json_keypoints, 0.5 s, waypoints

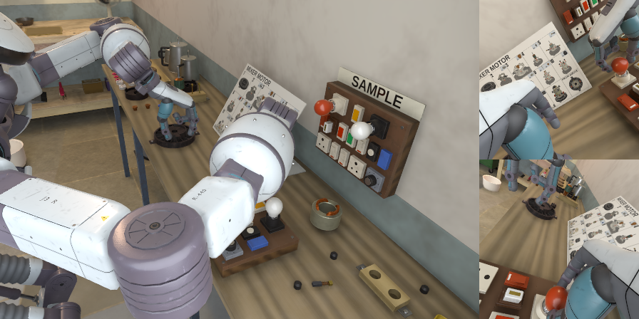R 717 -194 119, -1 0 -100, 26 97 -1, 21, tips 21 30 153, 22 88 154, 9 55 82. L 586 17 171, 0 0 -100, -100 -1 0, 31, tips 21 -23 153, 21 -93 155, 9 -55 93. Camera 314 -902 686, 39 74 -54, 90 -44 4
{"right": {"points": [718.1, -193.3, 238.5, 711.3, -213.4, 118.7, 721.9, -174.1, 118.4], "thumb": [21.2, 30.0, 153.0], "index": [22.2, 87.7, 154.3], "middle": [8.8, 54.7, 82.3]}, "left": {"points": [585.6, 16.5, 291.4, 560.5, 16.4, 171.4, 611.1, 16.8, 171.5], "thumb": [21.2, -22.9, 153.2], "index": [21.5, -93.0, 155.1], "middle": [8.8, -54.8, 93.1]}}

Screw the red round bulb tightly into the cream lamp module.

{"right": {"points": [717.4, -194.2, 231.4, 705.9, -200.8, 111.5, 727.7, -185.9, 111.4], "thumb": [23.3, 54.1, 147.2], "index": [25.1, 65.1, 148.6], "middle": [8.8, 55.7, 78.5]}, "left": {"points": [587.0, 16.1, 291.2, 561.6, 16.2, 171.1, 612.7, 16.5, 171.2], "thumb": [21.0, -22.3, 153.1], "index": [21.2, -93.1, 155.0], "middle": [8.8, -54.8, 93.2]}}
